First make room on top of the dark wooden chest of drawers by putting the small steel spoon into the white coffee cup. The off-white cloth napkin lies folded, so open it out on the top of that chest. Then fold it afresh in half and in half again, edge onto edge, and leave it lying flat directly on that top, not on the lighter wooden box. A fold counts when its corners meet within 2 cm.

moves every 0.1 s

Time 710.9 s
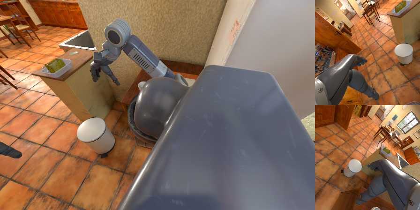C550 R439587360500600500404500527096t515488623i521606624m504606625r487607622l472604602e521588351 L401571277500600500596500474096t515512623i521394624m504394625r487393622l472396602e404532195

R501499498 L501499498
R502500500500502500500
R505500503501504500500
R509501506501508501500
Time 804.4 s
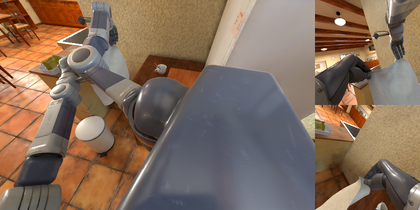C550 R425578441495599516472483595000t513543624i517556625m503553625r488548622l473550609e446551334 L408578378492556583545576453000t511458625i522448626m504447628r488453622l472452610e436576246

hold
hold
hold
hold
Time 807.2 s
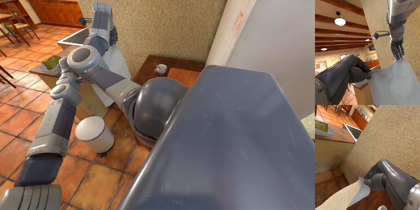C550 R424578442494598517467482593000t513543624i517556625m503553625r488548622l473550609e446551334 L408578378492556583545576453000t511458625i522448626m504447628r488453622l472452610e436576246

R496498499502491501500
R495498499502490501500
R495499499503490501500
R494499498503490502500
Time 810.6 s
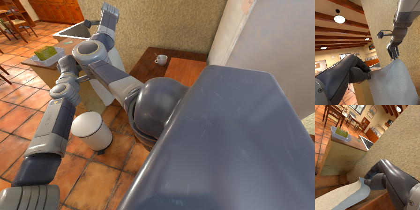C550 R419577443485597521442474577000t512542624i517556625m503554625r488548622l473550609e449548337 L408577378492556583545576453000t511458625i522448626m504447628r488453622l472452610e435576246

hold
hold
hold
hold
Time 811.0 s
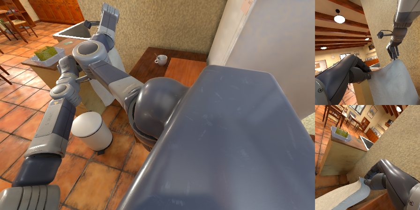C550 R419578443485597521442474577000t512542624i517556625m503554625r488548622l473550609e449549337 L408578378492556583545576453000t511458625i522448626m504447628r488453622l472452610e435576246

R505499498500501500500 L505498496
R509499498500502500500 L508498496500501500500
R516499498500504500500 L513498497500501501500
R523499499500506500500 L519498498501502501500
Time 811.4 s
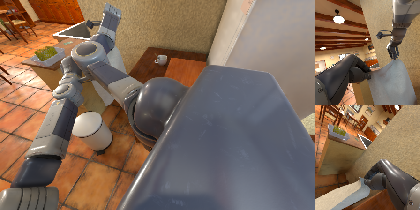C550 R424578443486597522446474580000t513543624i517556625m503554625r488548622l473550609e448549336 L412578378493556583544576452000t511458625i522448626m504447628r488453622l472452610e434576245

R531499499499508500500 L525499498501502501500
R537500500499509500500 L529499499500502502500
R540502500500510499500 L533501500500503502500
R541504500500510498500e500502500 L535504500500504503500
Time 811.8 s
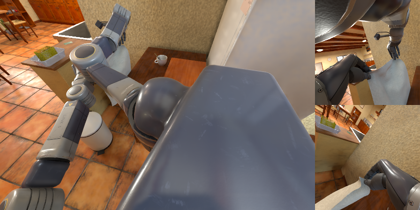C550 R439579443490597523458475587000t513543624i517556625m503554625r488548622l473550609e447550335 L425579379495556583540577451000t511458625i522448626m504447628r488453622l472452610e435579245

R539507500501511497500 L536506500499505504500
R539509501502511496500 L535508501498505504500
R538512501502510494500 L536511501498506505500
R501499498500500500500 L501499498500500500500
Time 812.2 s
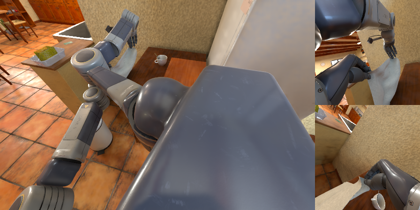C550 R455583444499597525469476592000t513543624i517556625m503554625r488548622l473550609e446553335 L439583380498558582531578446000t510458625i522448626m504447628r488453622l472452610e439582246

hold
hold
hold
hold
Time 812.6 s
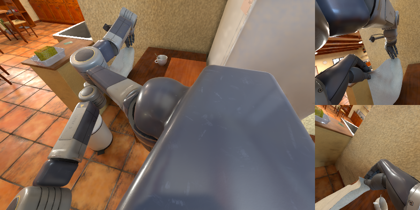C550 R450581444495597525466475591000t513543624i517556625m503554625r488548622l473550609e446552335 L434581379497557582535578447000t511458625i522448626m504446628r488453622l472452610e438581246

hold
hold
hold
hold
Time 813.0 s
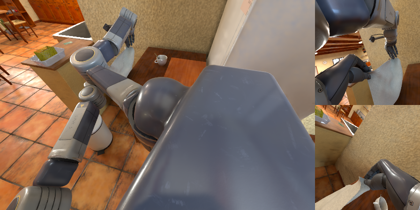C550 R450581444495597525466475591000t513543624i517556625m503554625r488548622l473550609e446552335 L434581379497557582535578447000t511458625i522448626m504446628r488453622l472452610e438581246

Re501494500
Re501486498
R501498499e503481500
Re504479499
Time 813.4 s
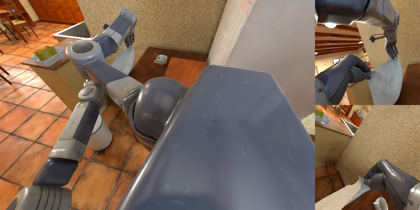C550 R450581444495597524466475591000t513543624i517556625m503554625r488548622l473550609e446547334 L434581379497557582535578447000t511458625i522448626m504446628r488453622l472452610e438581246

Re505478498
R501499498e506479499
Re506483500
hold
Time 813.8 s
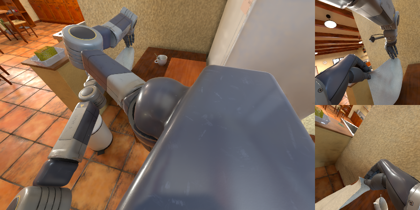C550 R450581444495597525466475591000t513543624i517556625m503554625r488548622l473550609e448537333 L434581379497557582535578447000t511458625i522448626m504446628r488453622l472452610e438581246

hold
hold
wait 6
R504500498500501500500 L503500498
R507502498500502499500 L507502498500501501500
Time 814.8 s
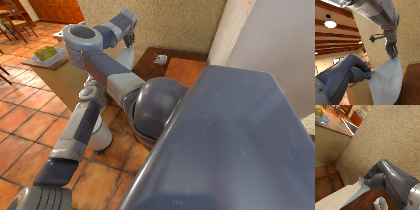C550 R451581444495597524467475591000t513543624i517556625m503554625r488548622l473550609e448537333 L435581379497557582535578447000t511458625i522448626m504446628r488453622l472452610e438581246

R513504499501503498500 L513507499499502502500
R518507500501504497500 L518510499498503503500
R524511500500506496500e501506503 L524514500498504504500
R529513500500507496500 L529517500498505504500
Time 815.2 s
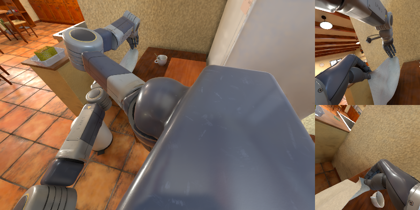C550 R458585445501597525472476593000t513543624i517556625m503554625r488548622l473550609e448539333 L442586380498559581529578444000t510457625i522448626m504446628r488453622l472452610e440583246

R532514499501508495500 L532519500497505504500
R533516499501508495500 L532518500497505504500
R531518499502508494500 L532519499497506505500e511502504
R531519498503508492500 L532519498497506504500
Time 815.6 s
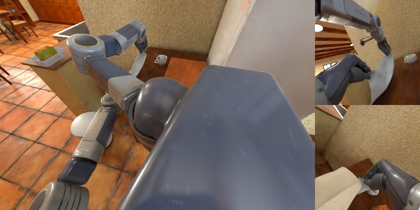C550 R472592445512596526481477595000t513543624i517556625m503554625r488548622l473550609e447544335 L456595381501563578519576438000t510457625i522448626m504446628r488453622l472452610e445586248

R530520497503508492500e498517503 L532518498497505504500
R530520497503508492500e499517503 L532518497497505504500
R530522497504507492500 L531519496497505504500
R528524497504507492500 L530520496497506504500m501517491
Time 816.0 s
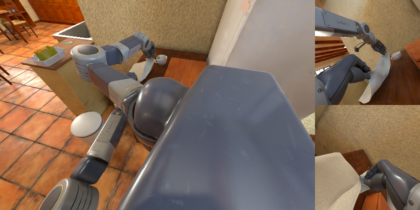C550 R486602445526592528489474596000t513543624i517556625m503554625r488548622l473550609e446551335 L469604380503566575510574434000t509457625i522448626m504446628r488453622l472452610e450587249

R526525496503507493500 L529521496498506504500
R526526496503507493500 L527522496497505503500
R526526496504506493500e503525502 L527523495497504503500
R524526496504506493500e504523502 L525522495497504503500
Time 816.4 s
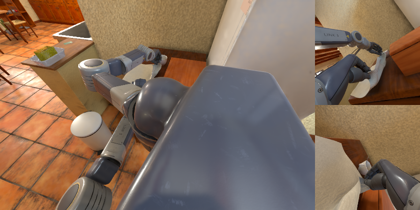C550 R497613444539587529496470595000t513543624i517556626m503554626r488548622l473550609e446562335 L481614379505570571501571430000t510457625i522448626m506446628r488453622l472452610e457590249

R521524495503505494500 L523521495497504502500
R517521496502504495500 L519518495498504502500
R514517496502504496500 L515515494498503502500
R511512497502503497500 L512511495499502502500
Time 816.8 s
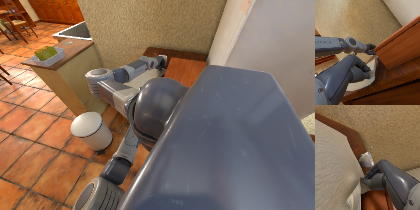C550 R505623443548583529500467594000t513543624i517556626m503554626r488548622l473550609e447571335 L490624378506573568495568427000t510456625i522448626m506445628r488453622l472452610e465593250

R508508497501502498500 L508506496
R506505497 L505503497500501500500
R503501498501500499500t506530485
hold
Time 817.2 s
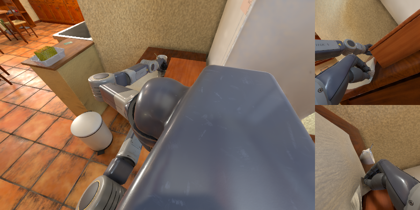C550 R507626442550581529501466594000t513543624i516557626m503554626r488548622l473550609e448575335 L492626378506573568493568427000t510456625i522448626m506445628r488453622l472452610e466592250

hold
hold
hold
R500499499499500501500
R497499499499499503500
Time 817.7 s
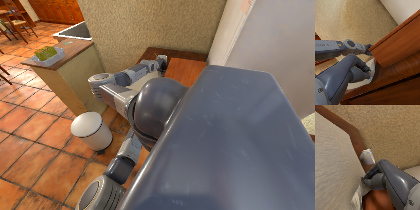C550 R507626442550582529501466594000t513543624i516557626m503554626r488548622l473550609e448575335 L492626378507573568493568427000t510456625i522448626m506445628r488453622l472452610e466592250

R492498500499498505500e502487506
R489499501498498507500
R489500502498498506500
R492502501499499504500
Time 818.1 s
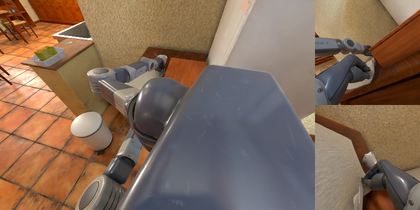C550 R502626443542586528501469595000t513543624i516557626m503554626r488548622l473550609e448570337 L492626378506573568493568427000t510456625i522448626m506445628r488453622l472452610e466592250

R496503500
R498502499
R500501499500500500500
hold
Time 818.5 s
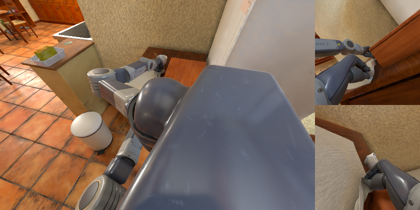C550 R500627444541587528501469595000t513543624i516557626m503554626r488548622l473550609e448570337 L492626378506573568494568427000t510456625i522448626m506446628r488453622l472452610e466592250

hold
hold
R502500498
R502502498
R502504498
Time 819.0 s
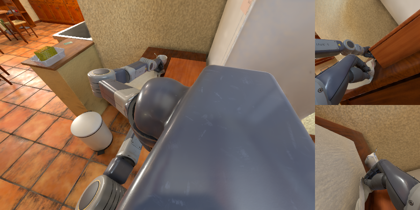C550 R500628444541587528501469595000t512543624i516557626m503554626r488548622l473550609e448571337 L492626378506573568494568427000t510456625i522448626m506446628r488453622l472452610e466592251

R502505499
R502505499
R502505499
R502504499
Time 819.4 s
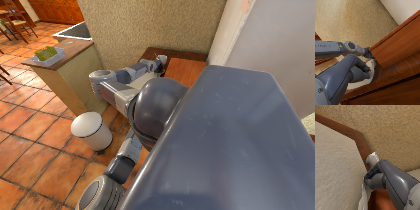C550 R500630444541587528501469595000t512544624i516558626m503555626r488548622l473550609e449572337 L492626378506573568494568427000t510456625i522448626m506446628r488453622l472452610e466592251

R501499498
L501499498
hold
hold
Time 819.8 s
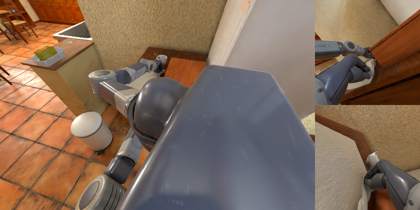C550 R500630444541587528501469595000t512544624i516558626m503555626r488548622l473550609e448572337 L492626378506573568493568427000t510456625i522448626m506446628r488453622l472452610e467591251

hold
hold
R499500499500499500500
R494500499500498500500
R485500499500497500500
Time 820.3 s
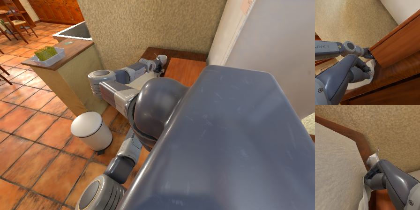C550 R498630444540587528499469595000t512544624i516558626m503555626r488548622l473550609e448572336 L492626378506573568493568427000t510456625i522448626m506446628r488453622l472452610e466591251

R478500498500496500500
R475501498501495500500
R474501498501494500500e494499494
R474500497500494500500
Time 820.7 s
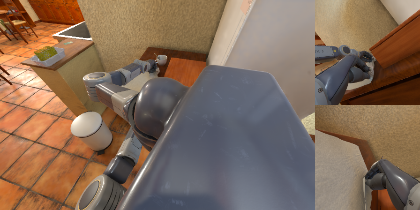C550 R486630444538587532491469595000t512544624i516558626m503555626r488548622l473550609e445572333 L492626378506573568494568427000t510456625i522448626m506446628r488453622l472452610e467591251

R474500496500495500500
R477500495500495500500
R481500496500496500500
R487500497500497500500
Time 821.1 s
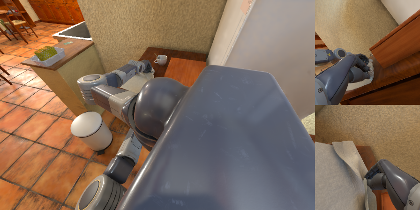C550 R477630443536587534485470594000t510544623i516558626m503552625r488548622l473550609e442572330 L492626378506573568494568427000t510456625i522448626m506446628r488453622l472452610e467591251

R492500498
R497499498
hold
hold
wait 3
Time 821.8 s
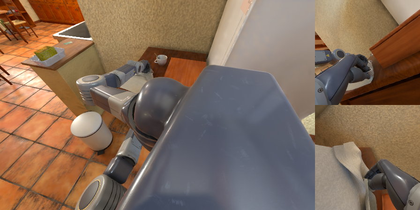C550 R476630442536587534484470594000t510544623i516558626m503551624r488548622l473550609e442572329 L492626378506573568494568427000t510456625i522448626m506446628r488453622l472452610e467591251

R501495499501501501500e501495503
R503489500501503501500e501492504
R510483501500506501500
R517481502500509501500
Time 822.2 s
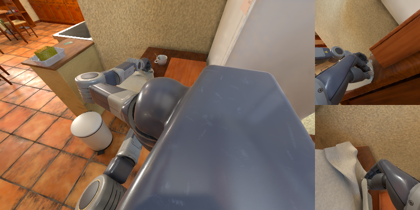C550 R478625443537587532490469595000t511544623i516558626m503551624r488548622l473550609e442570329 L492626378506573568494568427000t510456625i522448626m506446628r488453622l472452610e467591251

R521485503500513500500
R522491503500517500500
R524494503500518500500
R525495503500518500500e517515515
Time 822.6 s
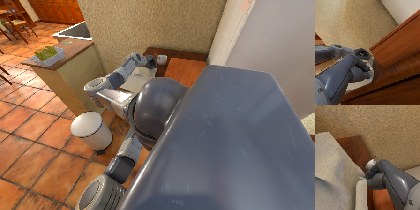C550 R488622444543588522513470595000t511544623i516558626m503551624r488548622l473550609e445578331 L492626378506573568494568427000t510456625i522448626m506446628r488453622l472452610e467591251

R526497503499518500500
R527499502499518500500
R527503501500518500500
R526506500500518500500
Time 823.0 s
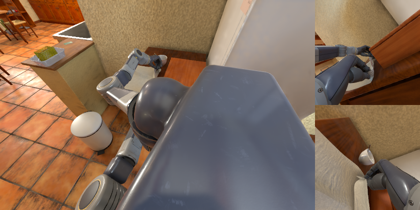C550 R499624445547588509537472588000t511544623i517558626m503551624r488548622l473550609e453582338 L492626378506573568494568427000t510456625i522448626m506446628r488453622l472452610e467591251

R522507499499516500500
R518506499500513500500
R513504499500509500500
R509502499500506500500
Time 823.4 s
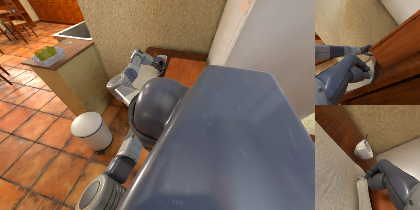C550 R505626444547588500551473582000t511544623i517558626m503551624r488548622l473550609e461583343 L492626378506573568494568427000t510456625i522447626m506446628r488453622l472452610e467591251

hold
R502499499
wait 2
R501499498
hold
